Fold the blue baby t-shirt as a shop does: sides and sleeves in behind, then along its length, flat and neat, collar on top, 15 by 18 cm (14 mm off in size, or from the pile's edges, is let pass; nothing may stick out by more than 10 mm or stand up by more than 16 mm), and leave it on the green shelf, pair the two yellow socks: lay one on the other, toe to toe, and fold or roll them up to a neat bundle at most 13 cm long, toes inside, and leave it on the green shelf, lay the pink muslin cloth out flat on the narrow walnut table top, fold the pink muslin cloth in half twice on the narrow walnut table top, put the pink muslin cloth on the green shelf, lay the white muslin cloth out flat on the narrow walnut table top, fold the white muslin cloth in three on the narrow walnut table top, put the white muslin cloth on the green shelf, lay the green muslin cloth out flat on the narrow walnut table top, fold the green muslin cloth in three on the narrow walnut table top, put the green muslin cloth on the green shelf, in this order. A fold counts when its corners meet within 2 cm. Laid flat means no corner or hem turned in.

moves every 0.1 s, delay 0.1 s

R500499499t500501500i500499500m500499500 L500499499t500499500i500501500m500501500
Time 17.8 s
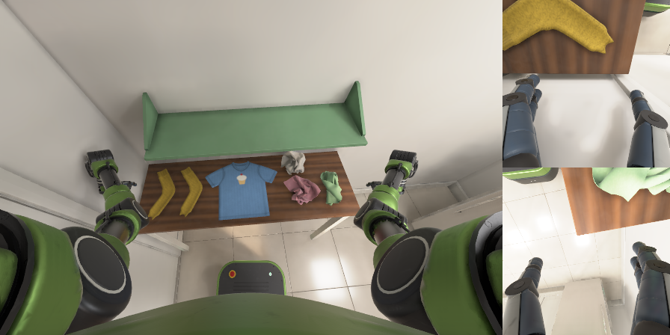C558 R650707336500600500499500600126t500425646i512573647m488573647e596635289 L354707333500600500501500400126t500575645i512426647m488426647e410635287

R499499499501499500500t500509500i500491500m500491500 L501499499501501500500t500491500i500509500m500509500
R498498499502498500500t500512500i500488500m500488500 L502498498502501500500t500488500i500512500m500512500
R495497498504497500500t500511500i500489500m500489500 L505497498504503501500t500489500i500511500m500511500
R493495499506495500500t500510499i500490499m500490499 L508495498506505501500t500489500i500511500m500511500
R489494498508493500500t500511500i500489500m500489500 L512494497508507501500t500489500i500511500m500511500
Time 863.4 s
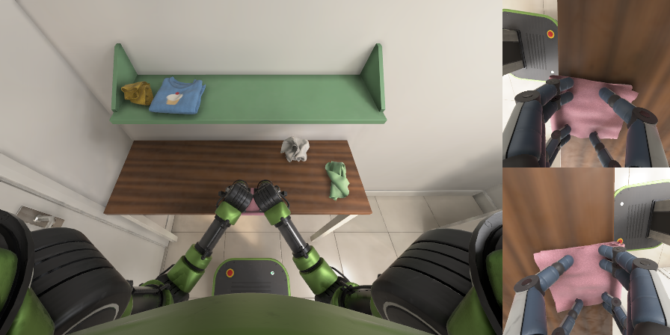C558 R514699327500600500499500400036t500473645i512526646m488526646e563656240 L489699327500600500495500600037t500527645i512473646m488474647e443656239

Lm500496501
hold
Li500499501
hold
R500502497 L499502497
R500502495 L499502495
R500502494 L499502494t500501501
R500502494i500503501 L500502493i500499501
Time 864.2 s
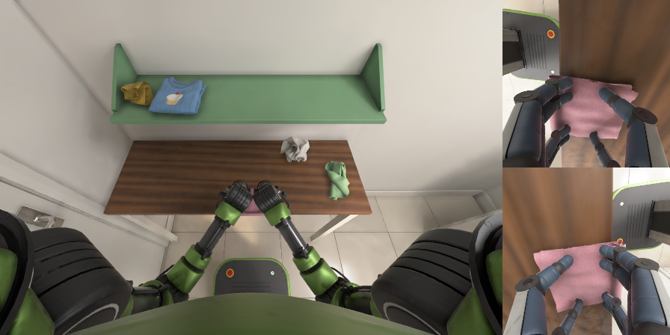C558 R514699327500600500499500400037t500472646i512527646m488527646e563656239 L489699327500600500495500600037t500527645i512473647m488473647e442656238

R500500495500500501500i500503502 L500500494t500501500
R500498496 L499498496501500499500
R500494497501500502500 L499494497501500498500i500499500
R501489497502500503500i500502501 L499489497502500497500m500498500
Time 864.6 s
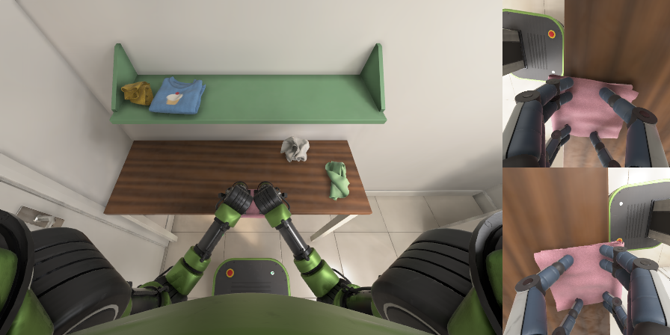C558 R514699326499600500499500400037t500473646i512528647m488527646e564656238 L489699325501600500495500600039t500528646i512473647m488472647e442656237

R501485496505500504500 L499485496505500497500m500500499
R501483494507501504500i500498499 L499482494507500496500t500499500i500501499m500502499
R501482488512501503500 L499482489512500497500m500503500
R501481482516501502500i500498499 L499481483516499497500m500502500
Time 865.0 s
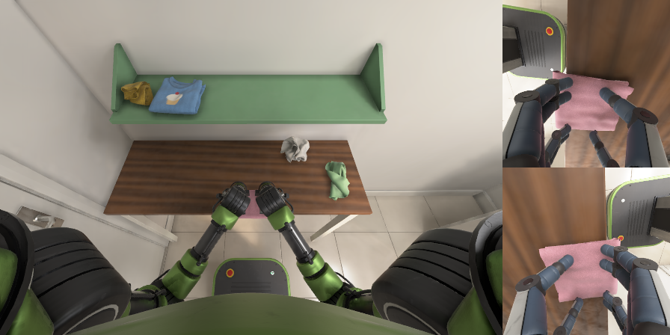C558 R515693324495600507498507400037t500473646i512528647m488527646e567655234 L489693324505600507494493600038t500528646i512473646m488472647e439655233

R501483477519500502500 L499484477519499498500
R501486474521500502500 L499486473521499499500
R501491474522500501500 L499491474522500499500
R500497475522500501500 L500497476522500499500
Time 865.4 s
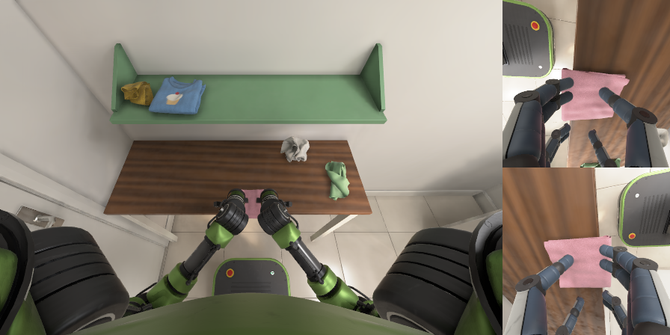C558 R515689317493596528497528404037t500473646i512527647m488527646e580651225 L489689317505596529493472596037t500527646i512474646m488473647e426652224

R500503478522500501500 L500504478521500499500
R500509479521500500500 L500509479521500499500
R500513481521501500500 L500513481521500500500
R500516483522501500500 L500516483522500500500
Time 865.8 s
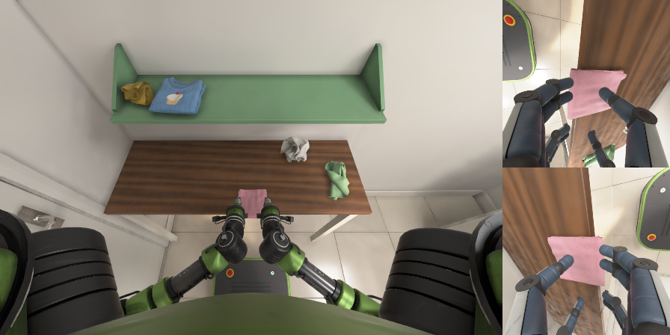C558 R515690312493588547497547412037t500473646i512527647m488527646e594646228 L489690311505588547493453588037t500527646i512474646m488473647e412647226

R499518488522501501500 L500518487522499499500
R499520492522500501500 L500520492522499499500
R499523496522500501500 L500523495522500499500
R499526497522500500500 L500526497522500500500
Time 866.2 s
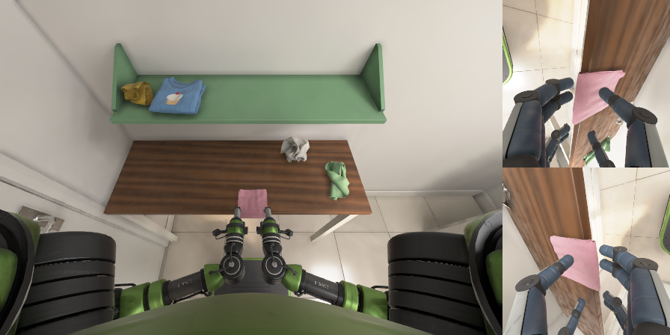C558 R515696308493574567495567426037t500473646i512527647m488527646e599646237 L489696308504574567492433574037t500527646i512474646m488473647e408647234

R500525499521500500500 L501524499521500500500
R500520501520500500500 L501520501520499500500
R499513510517501500500 L501513510517499500500
R499506520514501499500 L501507520514499501500
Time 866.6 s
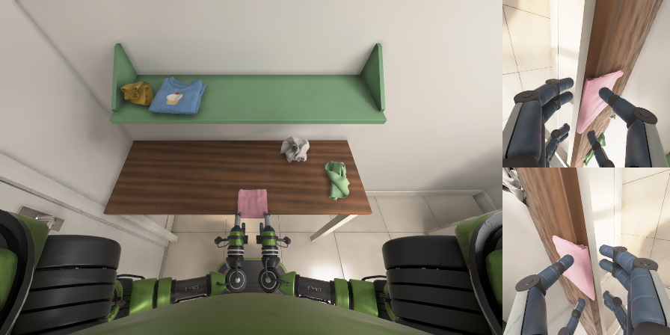C558 R515703309493557582495582443037t500473646i512527647m488527646e595648242 L489703308504557582492418557037t500527646i512474646m488473647e412649239

R499499522509501499500 L500500522509499501500
R500493517506501499500 L500493517506500501500
R500489508 L500488509
R500486503 L500485503
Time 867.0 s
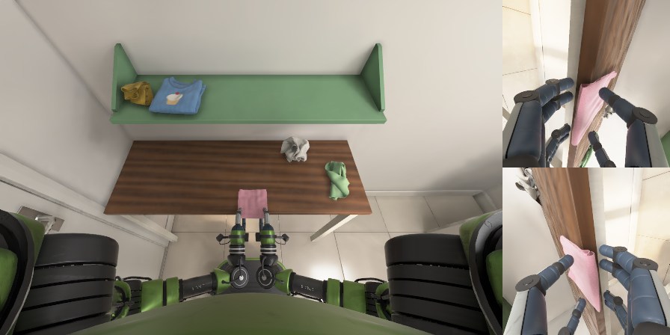C558 R515702315494548588495588452037t500473646i512527647m488527646e591650238 L489702314503548588493412548037t500527646i512474646m488473647e416650236

R501487500 L500487500
R501489499 L500490499
L500493499
hold
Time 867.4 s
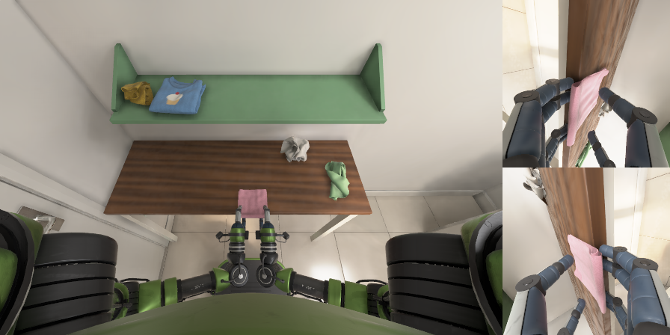C558 R515698315494547588495588453037t500473646i512527647m488527646e592649238 L489698315503547588493412547037t500527646i512474646m488473647e414650235

hold
hold
R500500499t500503500i500497500m500498500 L500501499t500497500i500502500m500503500
R500501499t500505500i500494500m500495500 Lt500495500i500504500m500505500
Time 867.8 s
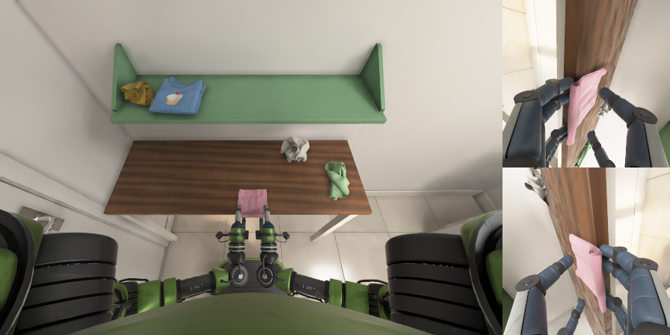C558 R515698315494547588495588453035t500474646i512526647m488526646e592649238 L489698315503547588493412547035t500526646i512474646m488474647e414650235

R499502498t500505500 L500502498t500495500m500505500
R499503498t500505500i500494500m500495500 L500503498t500495500i500504500m500505500
R499503498t500505500i500494500m500495500 L500504497t500495500i500504500m500505500
R500503498t500505500i500494500m500495500 L500504497t500495500i500504500m500505500
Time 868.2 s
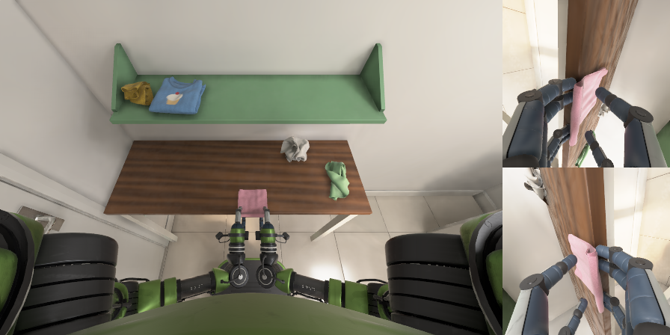C558 R515699315494547588495588453022t500480646i512519647m488520646e592649239 L489699314503547588493412547023t500520646i512479646m488480647e414650236

R500503497t500505500i500494500m500495500 L500504497t500495500i500504500m500505500
R500504497t500505500i500494500m500495500 L500503497t500495500i500504500m500505500
R499504497t500505500i500494500m500495500 L500503498t500495500i500504500m500505500
R499504497t500505500i500494500m500495500 L500503498t500495500i500504500m500505500
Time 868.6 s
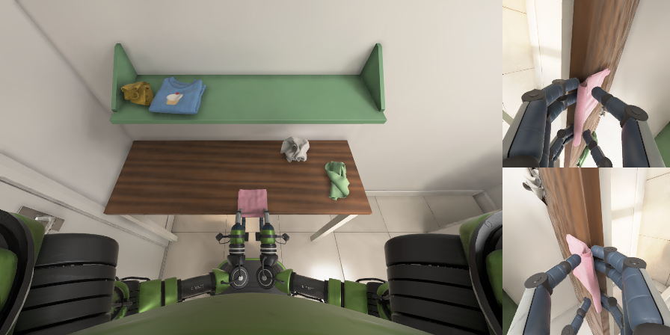C558 R515700314494547588495588453012t500485646i512513647m488515647e592649239 L489700313503547588493412547014t500515646i512483646m488485647e415650236

R500503497t500505500i500494499m500495500 L500503498t500495500i500504500m500505500
R500503498t500505500i500494499m500495500 L501504497t500495500i500504500m500505500
R500503498t500505500i500494500m500495500 L501504497t500495500i500504500m500506500
R500503498t500506500i500495500m500495500 L501504497t500495500i500504501m500506500
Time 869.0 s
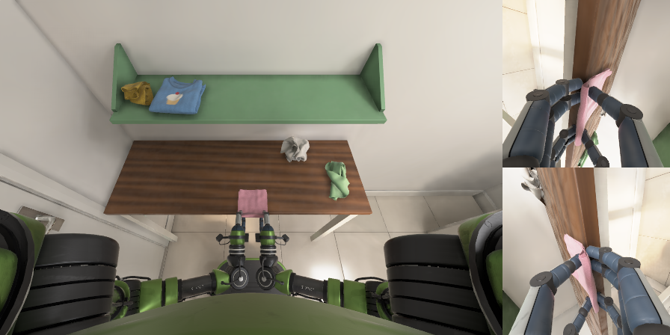C558 R515701313494547588495588453001t500490646i512507647m488510647e591650240 L489701313503547588493412547003t500509646i512487646m488490647e415650237

R500503498t500506500i500495500m500495500 Lt500495500i500504501m500506500
R500502498t500505499i500493499m500494499 Lt500494499i500505500m500507499
Rt500502498m500493499 L500501499t500498499i500506500m500508499
R500501499m500492499 Li500507499m500508498
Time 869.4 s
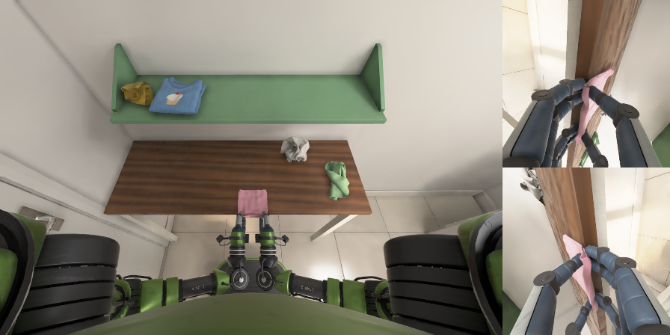C558 R515702313494547588495588453000t500490647i512506649m488508648e591650240 L489702312503547588493412547000t500509647i512491647m488492649e415650238

Rt500503498m500492499 Li500507499m500504498
Rt500509497i500493497m500494497 Li500507499
Rt500518492i500487493m500489493 Lt500491497i500504498m500508497
Rt500526486i500480489m500483489 Lt500483491i500510494m500515493
Rt500528484i500479488m500480489 Lt500475486i500516490m500521489
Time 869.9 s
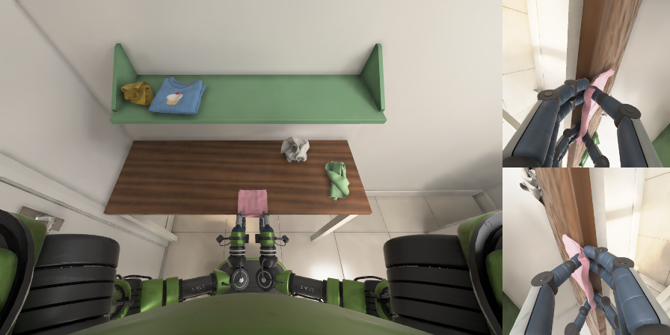C558 R515702313494547588495588453000t500490646i512504648m488507647e591650240 L490702312503547588493412547000t500510647i512496647m488495648e415650238

Rt500527485 Lt500473484i500517490m500522488
R500499500499500500500m500480490 L499498500499500500500t500475486
R501496500497500500500 L499496500498500500500i500516492m500521489
R501492500495499500500 L499492500495500499500
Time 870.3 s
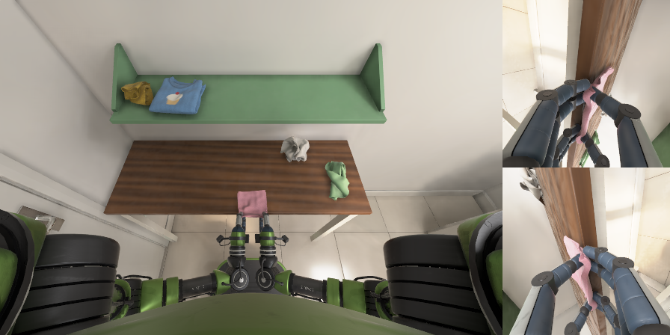C558 R515701313494547588495588452000t500491646i512504648m488506647e591650240 L490701312503548588493412548000t500508646i512497646m488496647e415650238

R501488500493499501500 L499488500493500499500
R501483500490499501500 L499483500490501499500
R501478500488499502500 L498478501488501499500
R501473501486499502500 L499473501485501499500
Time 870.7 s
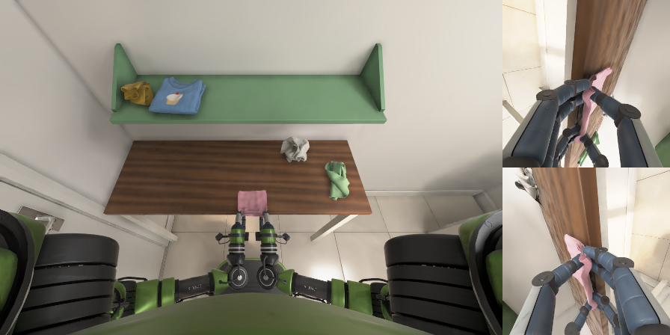C558 R515696313492557582494581442000t500492645i512504648m488506647e595648238 L490696312505557582492418557000t500508646i512497646m488496647e411649235

R501469503484499502500 L498469503484501499500
R500465508483499501500 L498465507483501499500
R499462514483499501500 L497463513483501499500
R498461520483499500500 L496461520483501499500
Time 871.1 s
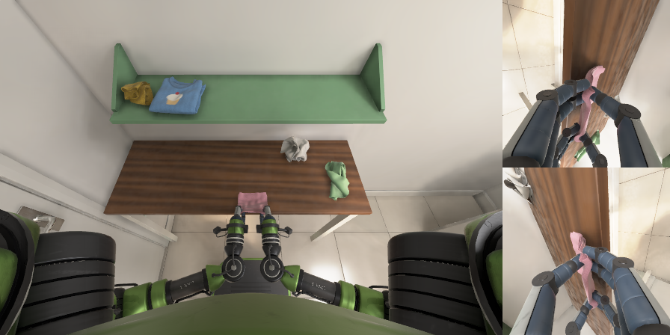C558 R515688315492570571494571430000t500492645i512504648m488506647e597646232 L489688314506570571492429570000t500508646i512497646m488496647e409647229

R498461525483499500500 L496461525483501500500
R497463528483499500500 L495463529483501500500
R497466531483499501500 L495466531483501500500
R496469533483499501500 L494470533483501500500
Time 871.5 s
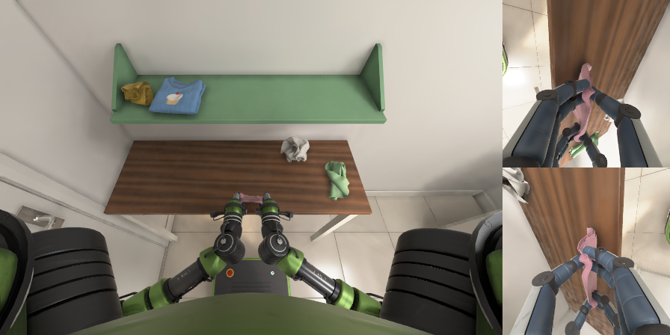C558 R513677323491582556495556417000t500492645i512504648m488506647e586649226 L488677322507583556492444583000t500508646i512497646m488496647e419649223

R496471535483498500500 L494472535483501500500
R495472536483498500500 L493473536483502500500
R494473535483498500500 L492473535483502500500
R494473532486499500500 L492473531486502500500
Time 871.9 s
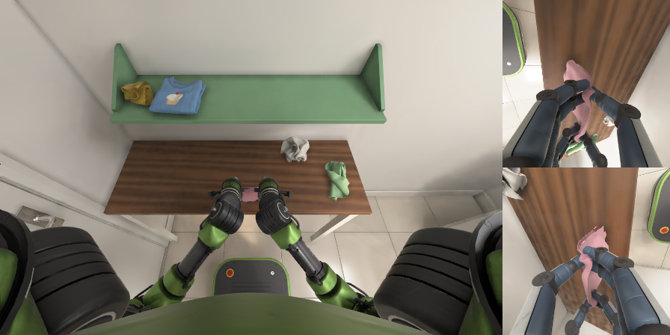C558 R511669333491591539496539408000t500492645i512504648m488506647e569655234 L486669333508592539492461592000t500508646i512497646m488496647e435654229

R493474527488499500500 L492474527489501500500
R494476521491499500500 L492476521492501501500
R495479516493499500500 L493479516494500501500
R496483511 L494484511495500501500
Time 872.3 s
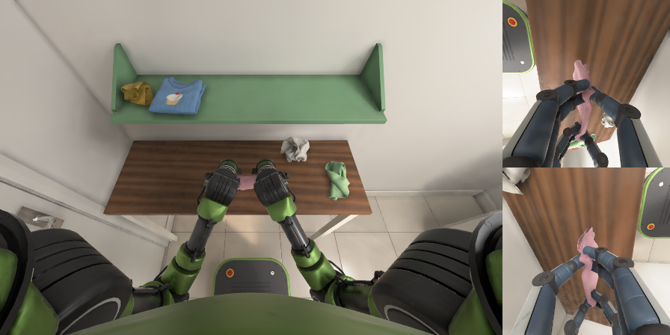C558 R509662340490595528497528404000t500492645i512504648m488506647e558656246 L484662340508595529493471596000t500508646i512497646m488496647e445656240

R497488507497500499500 L496488507
R499492504 L497493504498500500500
hold
hold
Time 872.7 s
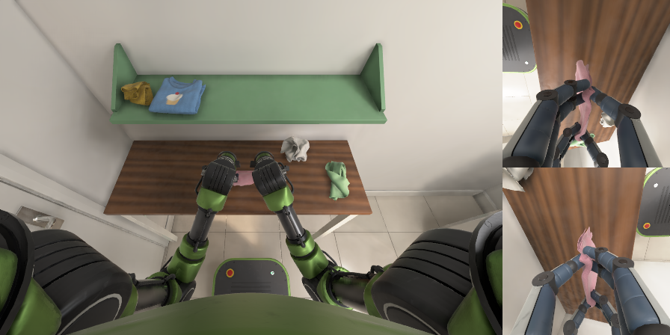C558 R508659342491596526498526403000t500492645i512504648m488506647e555656251 L483659342508596526494474596000t500508646i512497646m488496647e447656244

L499499499
hold
hold
L499499499
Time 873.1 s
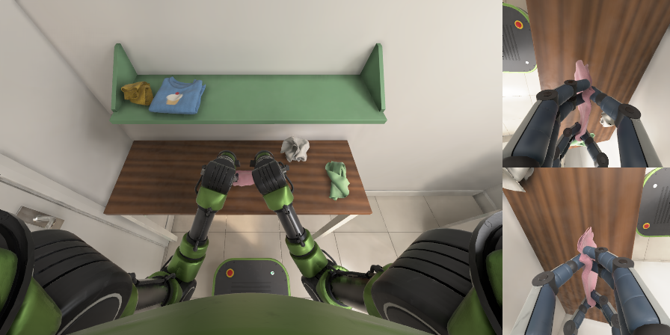C558 R508659342491596526498525403000t500492645i512504648m488506647e554656251 L483659342508596526494475597000t500508646i512497646m488496647e447656245

R501495499e500496500 L499496499e500496500
R501490499e500491500 L499490499e500491500
R501483499e500484500 L499483499e500484500
R501476499e500478501 L499477499e500478501
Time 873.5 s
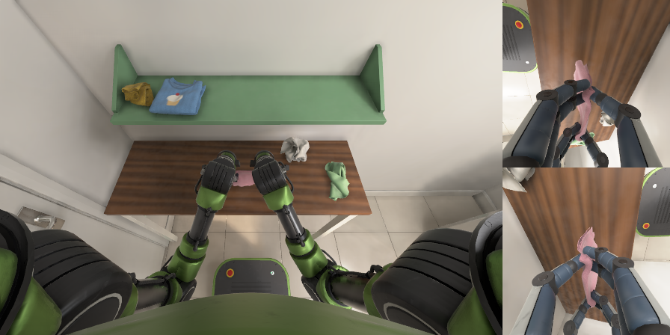C559 R506659339492596526496525403000t500492645i512504648m488506647e550656247 L480659339509596526496475597000t500508646i512497646m488496647e443656243

R501470499e499474502 L499471499e501474502
R501466499e498472503 L499467499e502472503
R501466500e498472503 L499466499e502472503
R501468500e498472503 L499468499e501472502
